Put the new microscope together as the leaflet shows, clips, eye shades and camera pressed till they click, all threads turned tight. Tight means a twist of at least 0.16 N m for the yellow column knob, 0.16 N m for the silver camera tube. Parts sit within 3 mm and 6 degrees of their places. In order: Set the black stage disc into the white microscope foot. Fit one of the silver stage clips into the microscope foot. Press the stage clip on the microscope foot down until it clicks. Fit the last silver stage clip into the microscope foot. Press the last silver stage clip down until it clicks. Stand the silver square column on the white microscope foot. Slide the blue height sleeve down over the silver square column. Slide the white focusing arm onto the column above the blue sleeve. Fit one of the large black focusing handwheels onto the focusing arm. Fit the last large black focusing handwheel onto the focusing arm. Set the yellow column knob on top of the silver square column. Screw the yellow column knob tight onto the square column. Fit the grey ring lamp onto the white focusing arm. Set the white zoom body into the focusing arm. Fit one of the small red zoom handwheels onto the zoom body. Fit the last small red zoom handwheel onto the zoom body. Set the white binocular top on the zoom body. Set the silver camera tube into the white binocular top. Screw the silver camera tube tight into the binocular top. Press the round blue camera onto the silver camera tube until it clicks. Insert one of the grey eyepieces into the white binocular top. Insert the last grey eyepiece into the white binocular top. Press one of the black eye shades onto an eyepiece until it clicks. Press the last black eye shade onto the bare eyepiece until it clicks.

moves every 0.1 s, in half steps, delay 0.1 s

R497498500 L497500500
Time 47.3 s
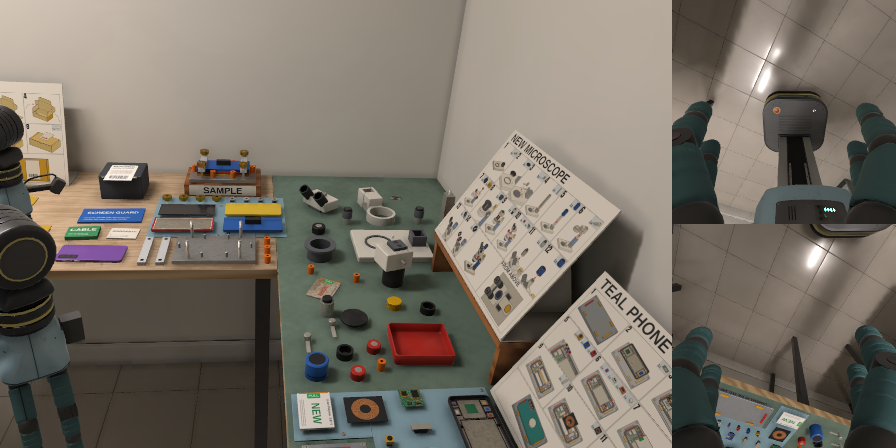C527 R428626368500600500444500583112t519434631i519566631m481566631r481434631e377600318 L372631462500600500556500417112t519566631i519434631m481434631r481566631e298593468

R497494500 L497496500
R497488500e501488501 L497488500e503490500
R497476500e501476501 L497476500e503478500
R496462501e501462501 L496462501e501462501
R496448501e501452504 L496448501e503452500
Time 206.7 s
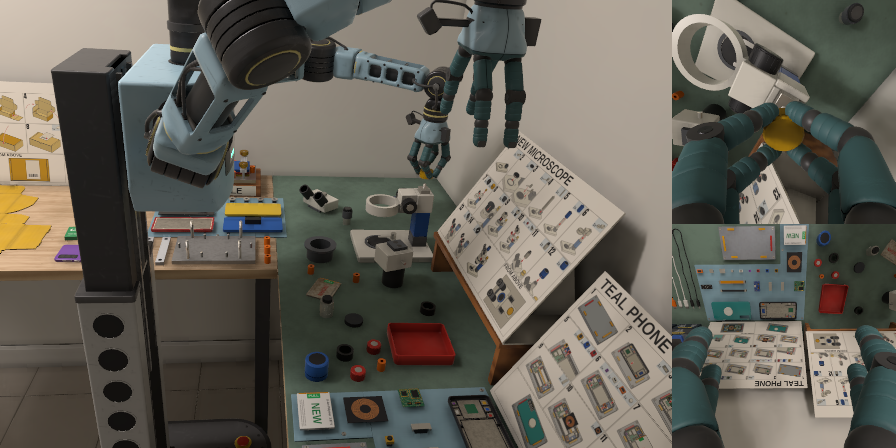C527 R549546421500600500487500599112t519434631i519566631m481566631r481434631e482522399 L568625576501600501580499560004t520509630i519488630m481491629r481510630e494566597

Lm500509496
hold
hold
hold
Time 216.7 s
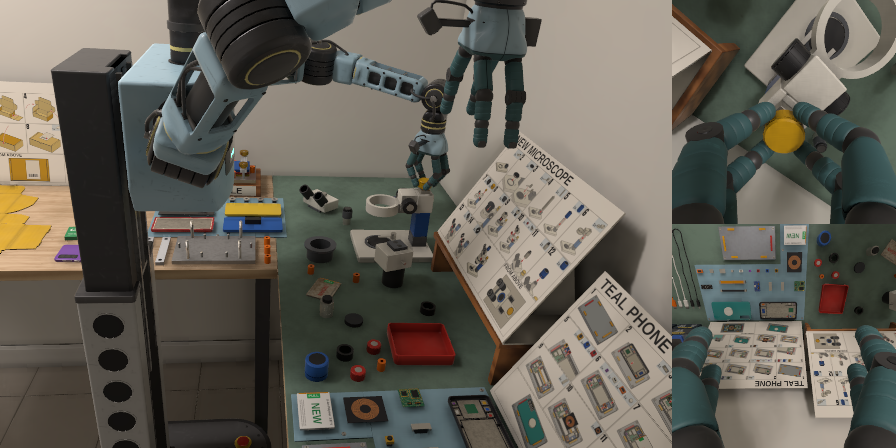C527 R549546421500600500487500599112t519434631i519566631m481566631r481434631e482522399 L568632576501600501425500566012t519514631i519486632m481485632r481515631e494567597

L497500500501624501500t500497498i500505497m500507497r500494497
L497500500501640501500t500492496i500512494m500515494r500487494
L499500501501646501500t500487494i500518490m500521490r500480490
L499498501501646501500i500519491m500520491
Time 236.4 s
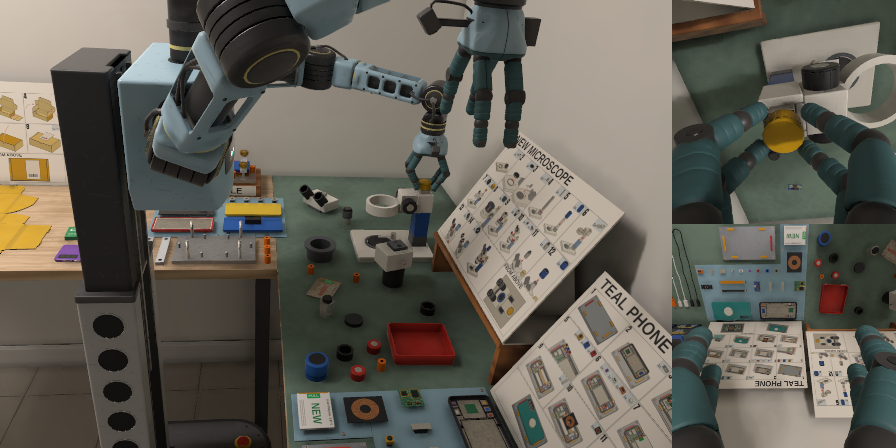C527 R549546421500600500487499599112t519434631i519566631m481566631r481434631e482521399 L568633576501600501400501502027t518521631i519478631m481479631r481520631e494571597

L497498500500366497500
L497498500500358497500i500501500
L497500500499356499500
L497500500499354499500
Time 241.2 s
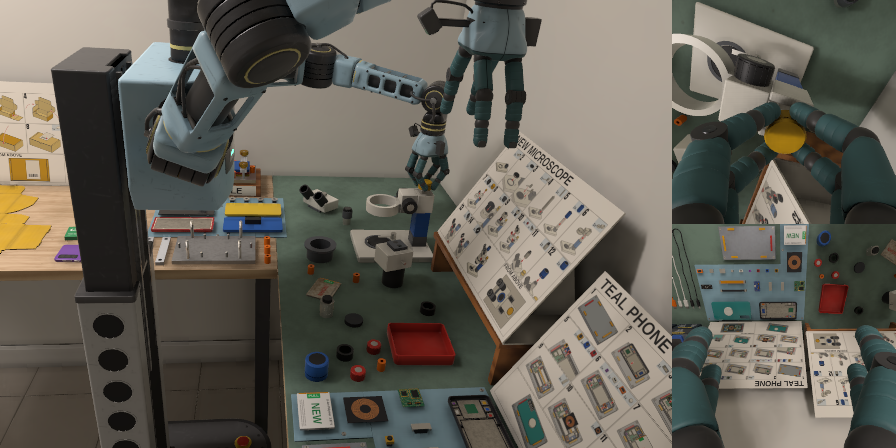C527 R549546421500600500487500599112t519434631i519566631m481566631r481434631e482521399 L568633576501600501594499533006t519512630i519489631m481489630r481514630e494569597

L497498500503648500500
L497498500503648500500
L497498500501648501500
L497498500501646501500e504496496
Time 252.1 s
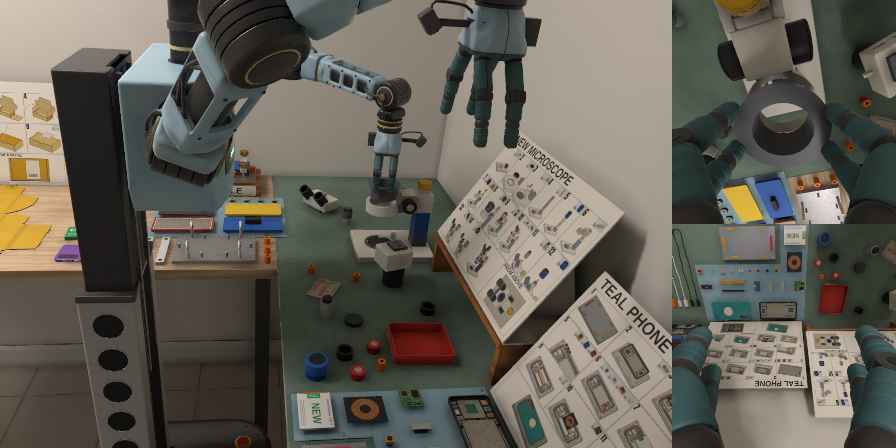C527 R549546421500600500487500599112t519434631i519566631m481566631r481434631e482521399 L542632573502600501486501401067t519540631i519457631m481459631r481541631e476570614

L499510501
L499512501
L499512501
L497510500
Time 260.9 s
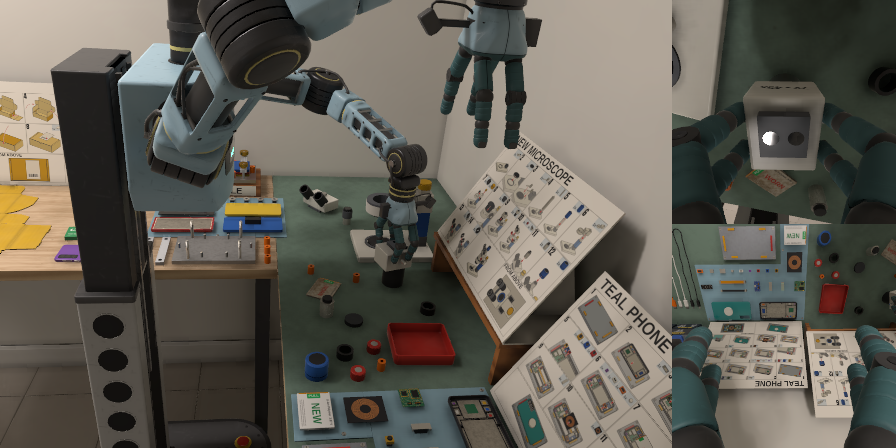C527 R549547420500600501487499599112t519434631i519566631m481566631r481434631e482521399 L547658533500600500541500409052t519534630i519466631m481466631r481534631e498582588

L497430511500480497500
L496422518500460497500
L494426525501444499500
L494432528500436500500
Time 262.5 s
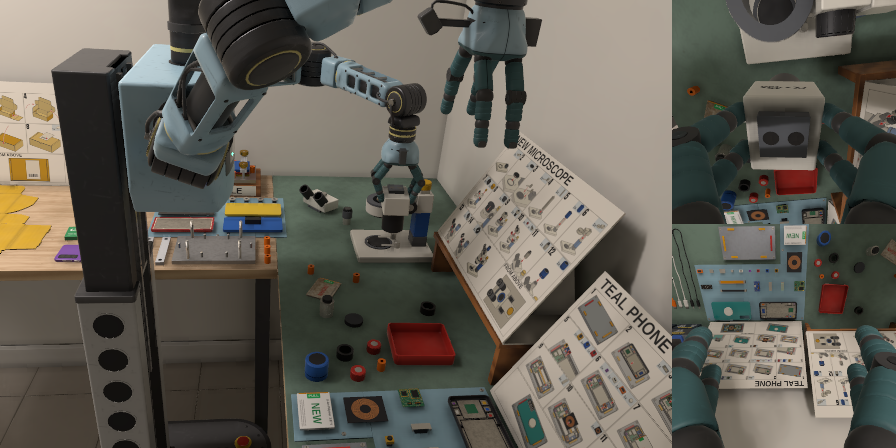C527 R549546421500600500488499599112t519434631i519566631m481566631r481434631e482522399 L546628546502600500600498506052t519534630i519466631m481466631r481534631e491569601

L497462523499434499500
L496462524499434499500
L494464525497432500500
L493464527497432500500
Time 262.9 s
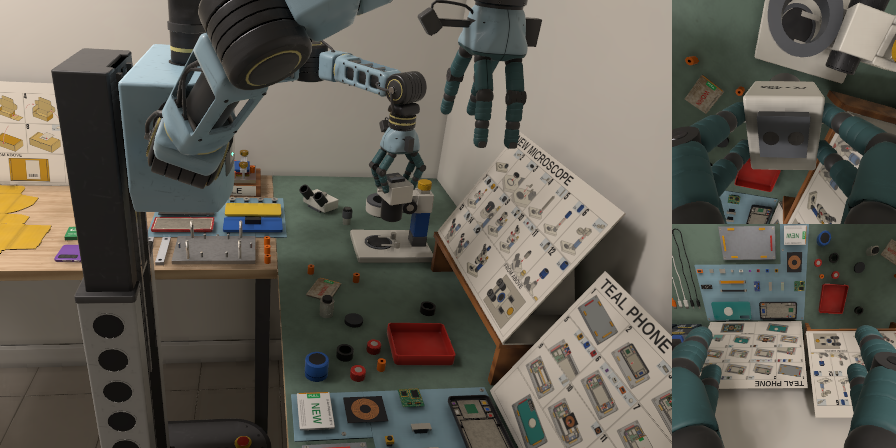C527 R549547421500600500487499599112t519434631i519566631m481566631r481434631e482522399 L546622550502600501591498542052t519534630i519466631m481466631r481534631e489567603

L493466530497432500500
L494466531499432499500
L495466532500432500500
L494468537500432500500
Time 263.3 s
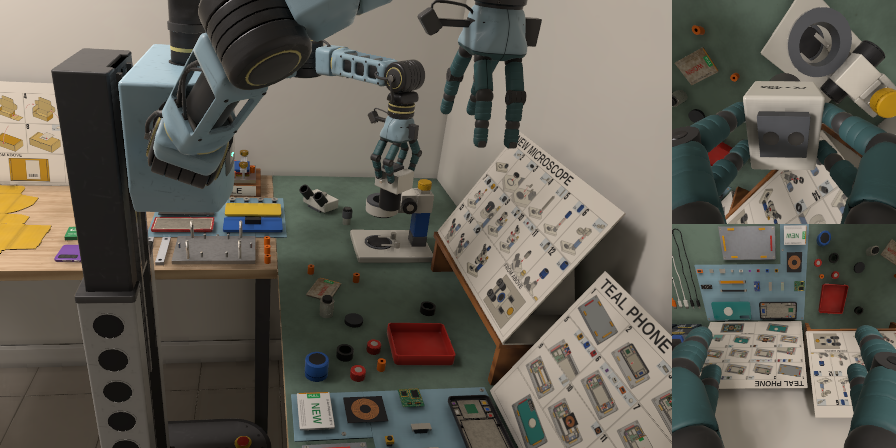C527 R549547421500600500487499599112t519434631i519566631m481566631r481434631e482522399 L545617554503600500568498573052t519534630i519466631m481466631r481534631e486566606

L495474541497432500500
L494478545497434500500e477490520
L494486551499434499500e477494520
L492490555499434499500e472492522
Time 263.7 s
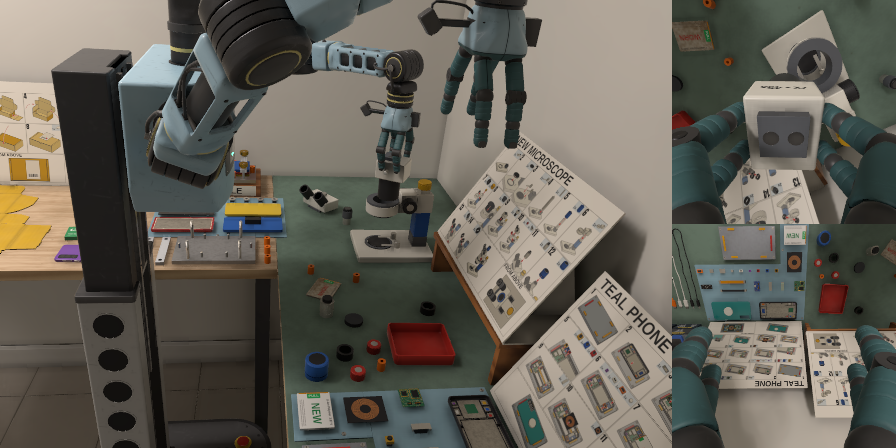C527 R549547421500600500487499599112t519434631i519566631m481566631r481434631e482522399 L545613560503600500537499593052t519534630i519466631m481466631r481534631e483565609

L491498562499432499500
L492502564497436500500
L495516549499454501500
L496528530500474500500
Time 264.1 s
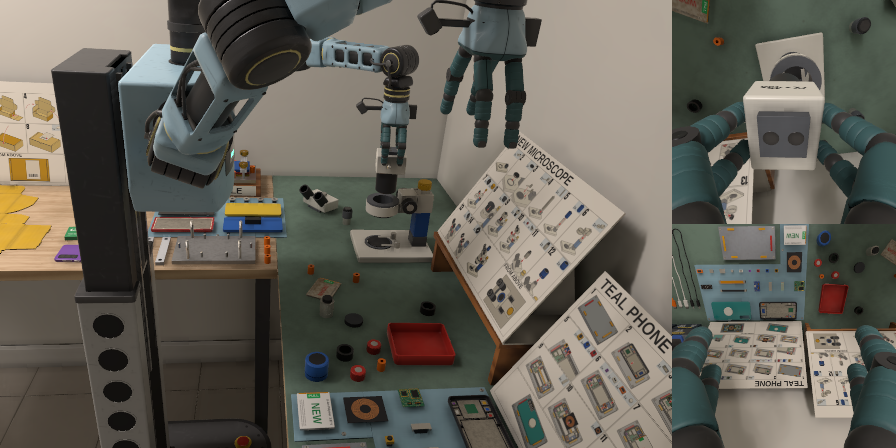C527 R549546421500600500488499599112t519434631i519566631m481566631r481434631e482522399 L544613570503600500500500600052t519534630i519466631m481466631r481534631e478564613

L497528511
hold
hold
L497496500500500500500
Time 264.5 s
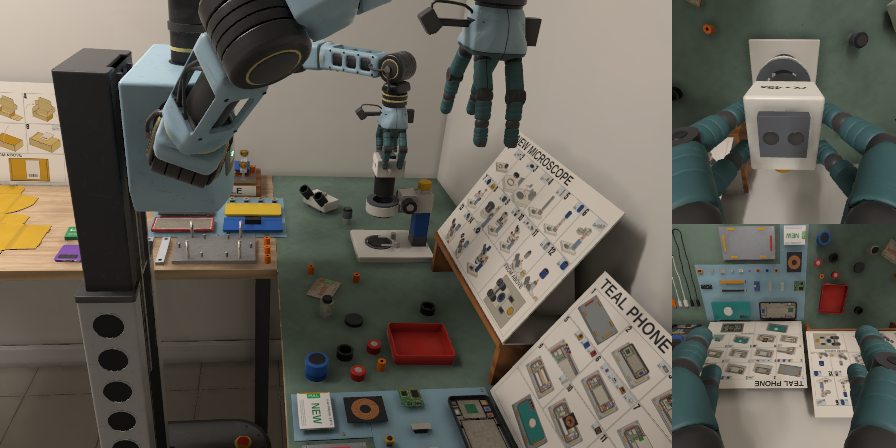C527 R550546421500600500487500599112t519434631i519566631m481566631r481434631e482522399 L544618574503600500489500599052t519534630i519466631m481466631r481534631e476566614

hold
L497496500
L496498499
L496502496500500497500
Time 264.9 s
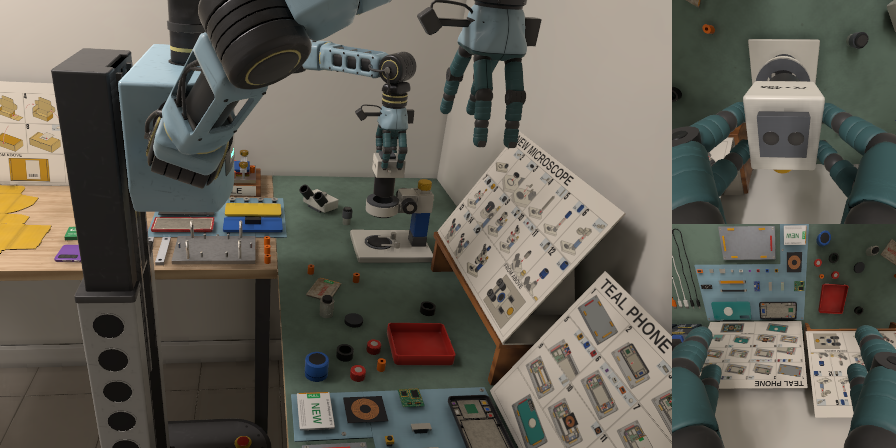C527 R549546421500600500487500599112t519434631i519566631m481566631r481434631e482522399 L544618574503600500489500599052t519534630i519466631m481466631r481534631e476566614

L493506496499500496500
L494508497
L496508499
L497508500
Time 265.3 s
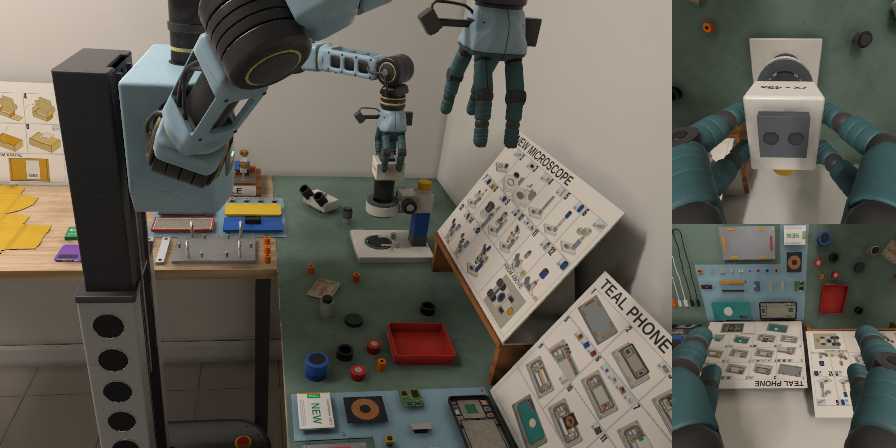C527 R549546421500600500487500599112t519434631i519566631m481566631r481434631e482522399 L543619573505600500489501599052t519534630i519466631m481466631r481534631e475566614

L497508500
L497508500
L497508500
L497508500
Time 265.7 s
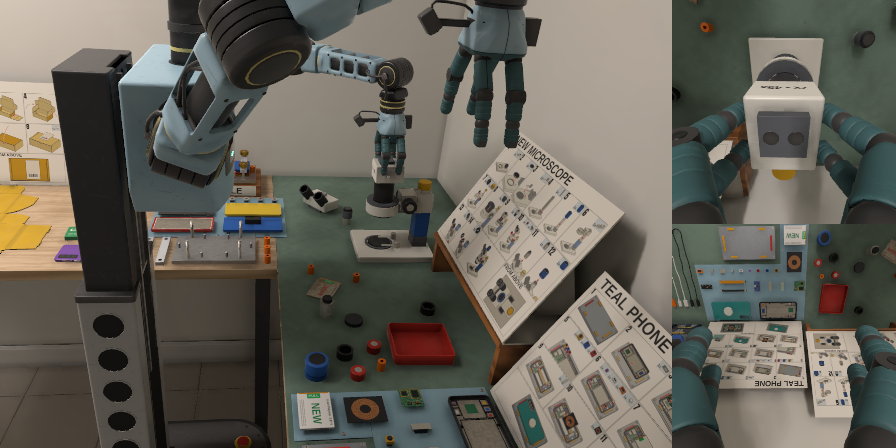C527 R549546421500600500487500599112t519434631i519566631m481566631r481434631e482522399 L543621573505600499489501599052t519534630i519466631m481466631r481534631e475567615

L497506500
L497504500
hold
hold
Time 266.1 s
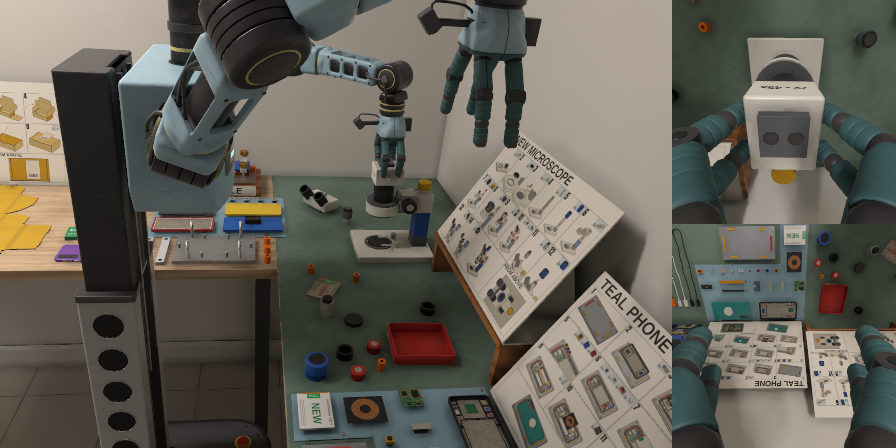C527 R549546421500600500487500599112t519434631i519566631m481566631r481434631e482522399 L543623574505600499489501599052t519534630i519466631m481466631r481534631e475568615

Lt500482496
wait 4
L496496496
hold
hold
hold
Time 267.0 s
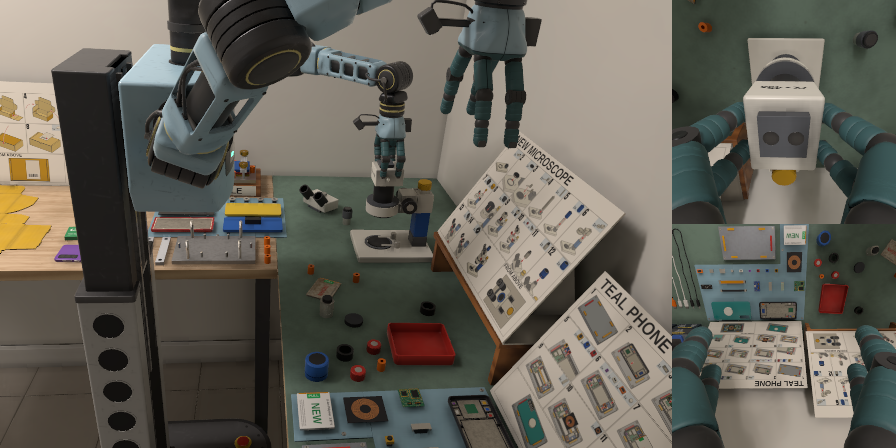C527 R549546421500600500487500599112t519434631i519566631m481566631r481434631e482522399 L543623573505600499489501599052t519534630i519466631m481466631r481534631e475568615

hold
L497514500
L500532500
L500544500
L500544500
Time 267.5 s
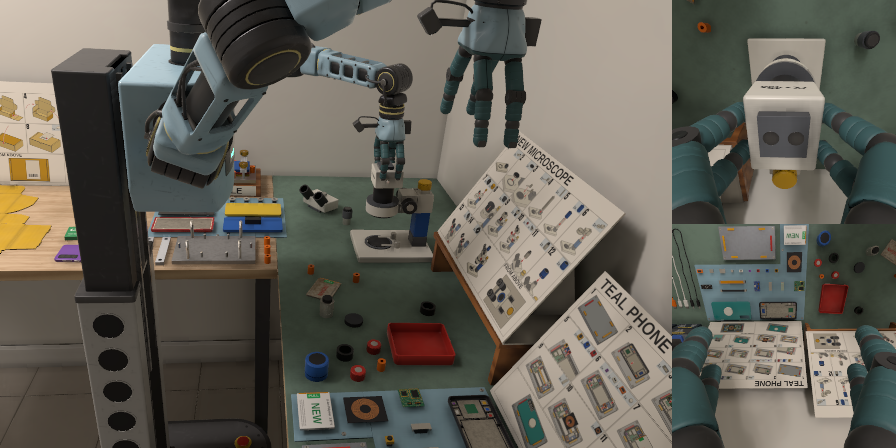C527 R549546421500600500487500599112t519434631i519566631m481566631r481434631e482522399 L543625573505600499489501599052t519534630i519466631m481466631r481534631e475569614

L497536500
L497528500
L497520500
L497514500
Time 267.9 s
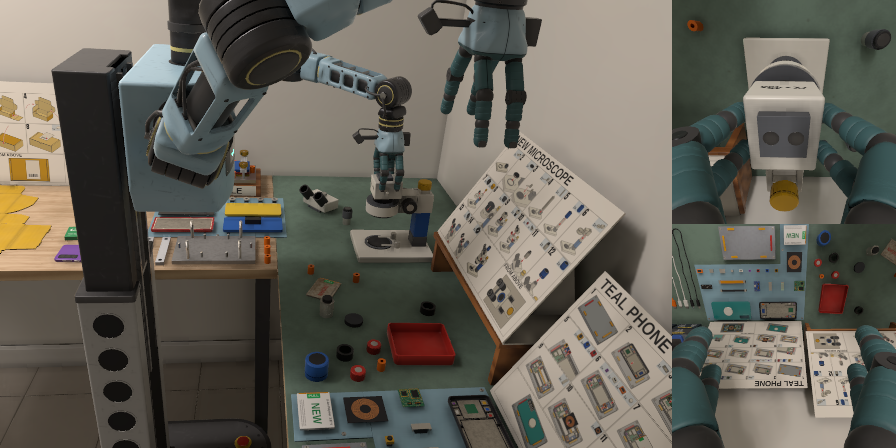C527 R550546421500600500487500599112t519434631i519566631m481566631r481434631e482522399 L544632573504600499489501599052t519534630i519466631m481466631r481534631e476571614

L497510500
L497506500
hold
hold
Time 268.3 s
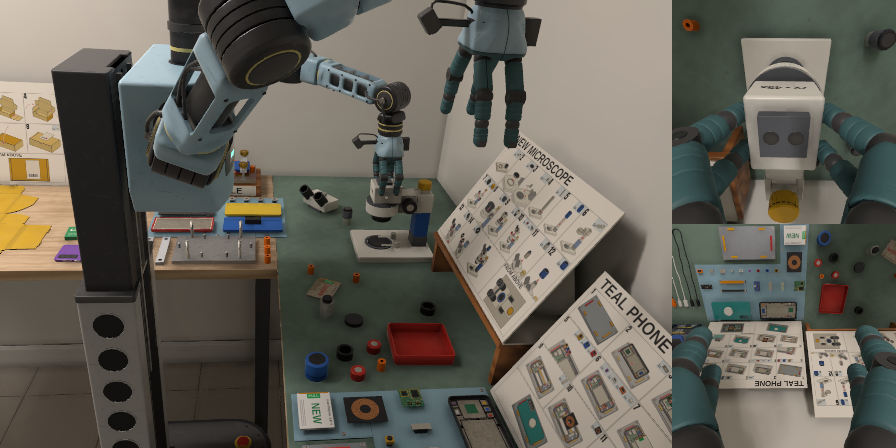C527 R549546421500600500487500599112t519434631i519566631m481566631r481434631e482522399 L544635573505600499489501599052t519534630i519466631m481466631r481534631e476572614

hold
L499500499t500491499i500517497m500516497r500483497
Lt500501500i500501500m500501500r500501500
Lt500502500i500498500m500498500r500502500
Lt500504500i500496500m500496500r500504500
Lt500506500i500493500m500493500r500506500
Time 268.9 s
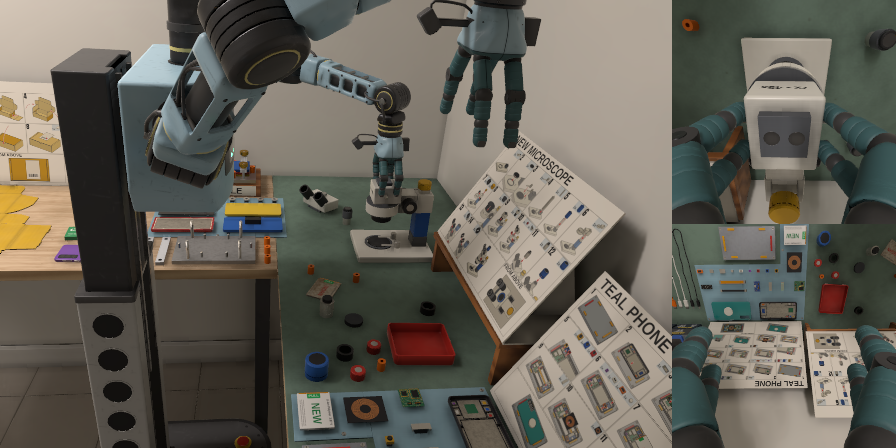C527 R549546421500600500487500599112t519434631i519566631m481566631r481434631e482522399 L543635573505600499489501599055t519536631i519465631m481465631r481536631e476572614

Lt500507500i500493500m500493500r500507500
Lt500504500i500495500m500495500r500505500
Li500498500m500498500r500502500
hold
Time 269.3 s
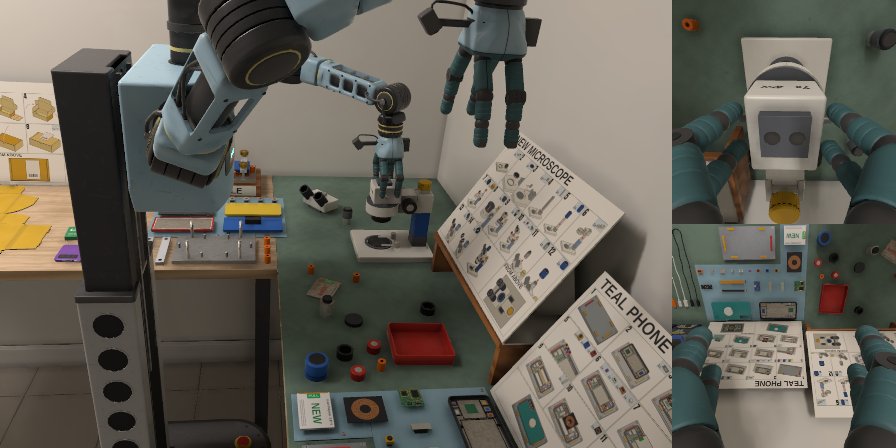C527 R549547421500600500487500599112t519434631i519566631m481566631r481434631e482522399 L544635573505600499489501599068t519543631i519458631m481458631r481542631e476572614

hold
R493522510499496501500t500512500i500488500m500488500r500512500e506512486 L496474501
R490550518494492503500e512530472 L494450500
R483584531490486504500t500511500i500489500m500489500r500511500e519548459 L490428499500508500500
R478610538487478507500t500510499i500490499m500490499r500510499e524554462 L482422496501522501500
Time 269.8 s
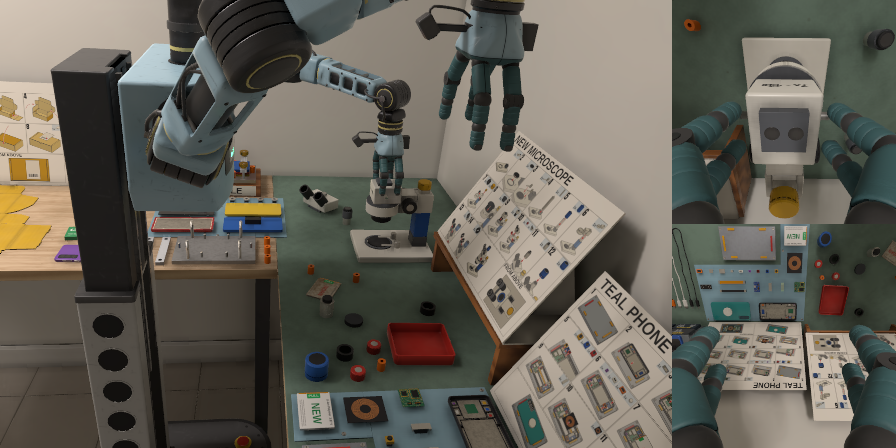C527 R549549422499600499486501599099t519443632i519558632m481558632r481442632e482523397 L543632573505600499489501599068t519543631i519458631m481458631r481542631e476571614

R476630546482472510500t500511500i500490500m500490500r500510500 L469424491503546503500
R473644552479466513500t500511500i500489500m500489500r500511500 L458432488504566504500
R471652556476460518500t500512500i500489500m500489500r500511500 L449438485504582504500
R470654558476456521500t500512500i500489500m500489500r500511500 L445444484503588506500
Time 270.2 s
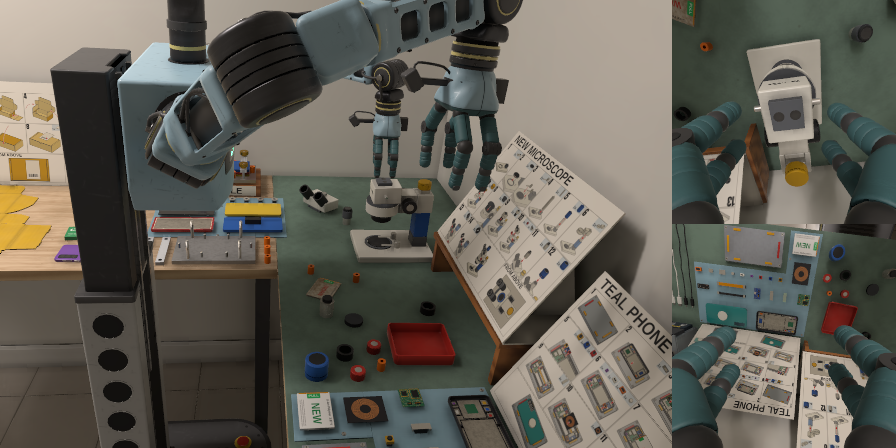C527 R546569428496599489472509596075t519455631i519547631m481547631r481453631e486531392 L540620572504600500508500600068t519543631i519458631m481458631r481542631e474567616

R470656558474454525500t500511500i500489500m500489500r500511500 L445446484503584506500
R470656558473452527500t500505500i500489500m500489500r500511500 L448450484501572507500
R470658558473452529500t500504500i500495500m500495500r500505500e584532566 L460464488501550504500
R470658558476452532500t500501500i500499500m500499500r500501500 L476478493
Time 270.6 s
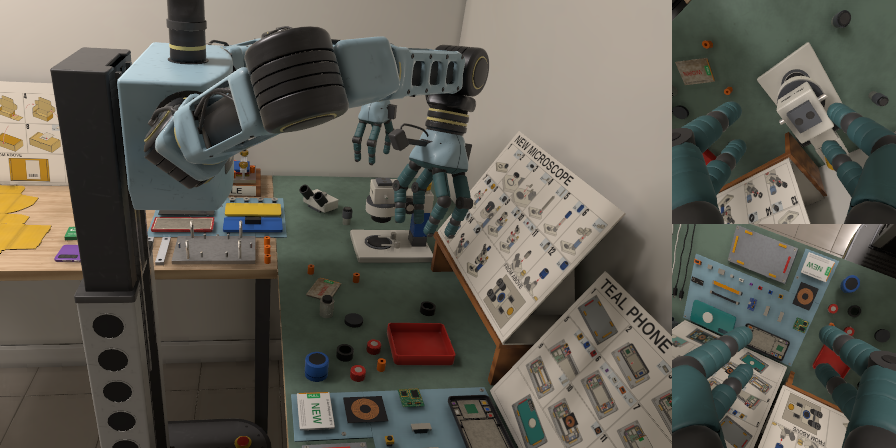C527 R541594437488595472448518584051t519468631i519535631m481535631r481465631e495533397 L531612570502600500551499586068t519543631i519458631m481458631r481542631e471565617

R470658558477454534500t500506499i500493499m500493499r500507499
R471658556478456535500t500501500i500499500m500499500r500501500
R471660556478458535500t500505499i500492498m500492498r500508498
R471660556481462535500t500499500i500501500m500501500r500499500
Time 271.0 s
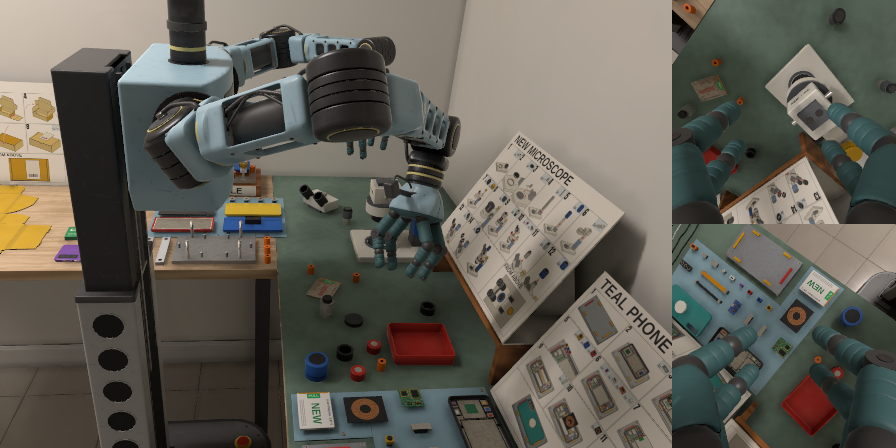C527 R537619446481587454426518565042t519471631i519530631m481530631r481470631e509541411 L529609569501600500561499579068t519543631i519458631m481458631r481542631e470564617

R471660556483464534500t500499500i500501500m500501500r500499500e564622611
R471656556486468531500e547632608
R471644551488474528500
R474628542493482521500
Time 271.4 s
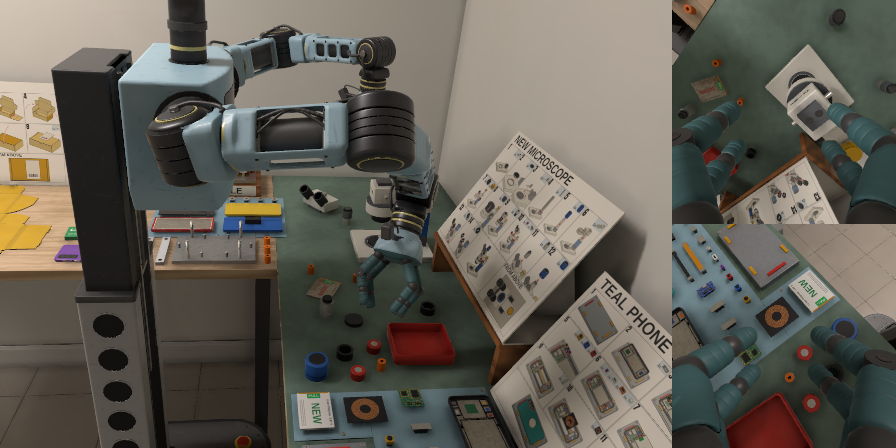C527 R532644455475576440412508547043t519471631i519529631m481529631r481470631e520558430 L529609569501600500561499579068t519543631i519458631m481458631r481542631e470564617

R477602520496488513500
R482576498e498564521
R487546487
R492522489500498500500
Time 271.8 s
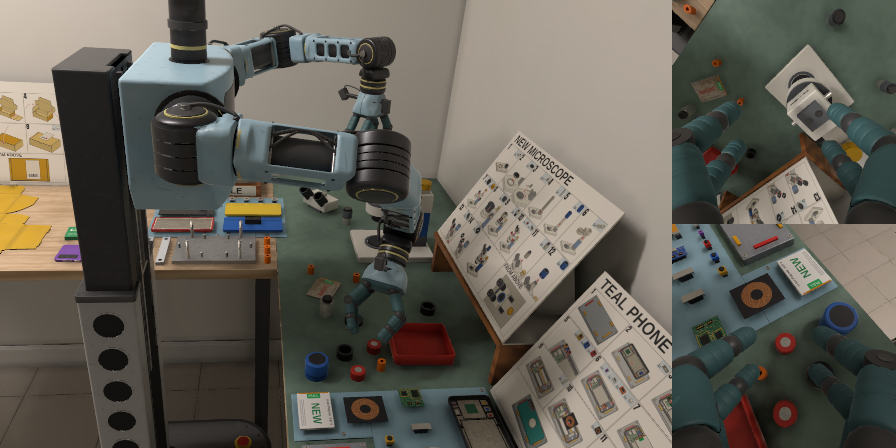C527 R528662459472571435408500539043t519470631i519530631m481530631r481470631e522573440 L529609569501600500561500579068t519543631i519458631m481458631r481542631e470564617

hold
R499502499
hold
hold
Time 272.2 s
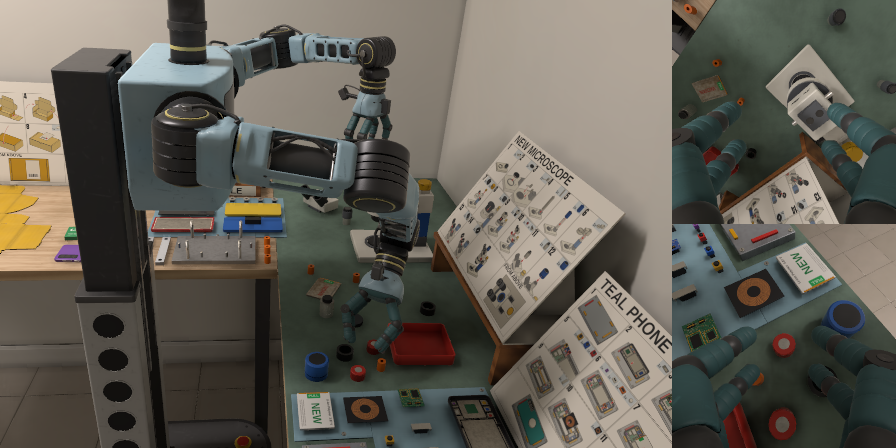C527 R528665458473571435408500538043t519470631i519530631m481530631r481470631e522576440 L529609569501600500561500579068t519543631i519458631m481458631r481542631e470564617

hold
hold
R497498497
R496498496 L499498496
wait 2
